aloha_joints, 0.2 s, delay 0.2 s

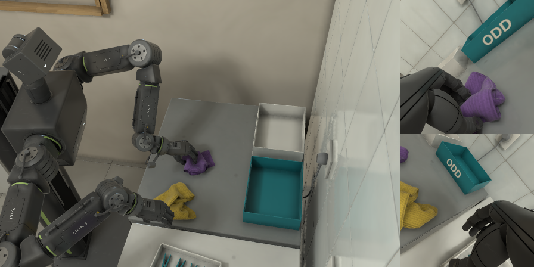R joints 98 92 -89 133 75 -66 36, 418 -322 132, 0 0 -100, 99 15 0, 44, tips 12 11 104, 18 67 105, 3 68 106, -10 68 102, -23 70 92. L joints 111 -2 -132 112 42 -79 138, 500 -30 23, 36 3 -93, -93 -8 -37, 17, tips 13 -21 105, 18 -52 105, 3 -50 106, -11 -46 103, -24 -45 92. Torso joints 659. Base. Camera 617 -898 1160, -5 66 -75, 100 1 -6
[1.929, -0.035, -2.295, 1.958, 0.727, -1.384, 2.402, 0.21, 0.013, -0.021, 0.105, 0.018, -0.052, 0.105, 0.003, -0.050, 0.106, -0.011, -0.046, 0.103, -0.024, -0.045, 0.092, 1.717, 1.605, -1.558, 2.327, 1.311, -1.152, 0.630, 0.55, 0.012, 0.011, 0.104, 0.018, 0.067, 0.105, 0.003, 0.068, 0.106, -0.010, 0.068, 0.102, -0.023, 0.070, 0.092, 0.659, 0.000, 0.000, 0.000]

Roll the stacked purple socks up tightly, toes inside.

[1.961, 0.112, -2.151, 1.920, 1.049, -1.196, 2.107, 0.00, 0.014, -0.039, 0.100, 0.017, -0.045, 0.103, 0.004, -0.044, 0.104, -0.010, -0.044, 0.102, -0.023, -0.046, 0.092, 1.719, 1.606, -1.556, 2.328, 1.313, -1.155, 0.629, 0.55, 0.012, 0.011, 0.104, 0.018, 0.067, 0.105, 0.003, 0.068, 0.106, -0.010, 0.068, 0.102, -0.023, 0.070, 0.092, 0.658, 0.000, 0.000, 0.000]
